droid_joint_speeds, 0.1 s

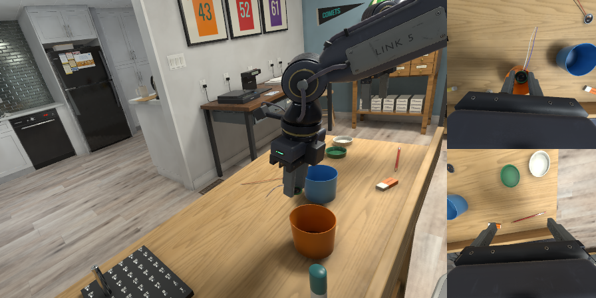R joints -36 37 8 71 -19 87 46, 443 43 999, 0 0 -100, 0 -100 0, 110. L joints 29 12 -2 86 -13 64 -28, 427 481 933, 17 0 -99, 0 -100 0, 27. Torso joints 396. Camera 162 829 1217, 75 -54 -38, -63 -76 -18

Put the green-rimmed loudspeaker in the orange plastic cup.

[0.00, 0.00, 0.00, 0.00, 0.00, 0.00, 0.00, 0.00, 0.15, -0.27, -0.10, 0.45, 0.07, -0.23, -0.23, 0.77, 0.000]
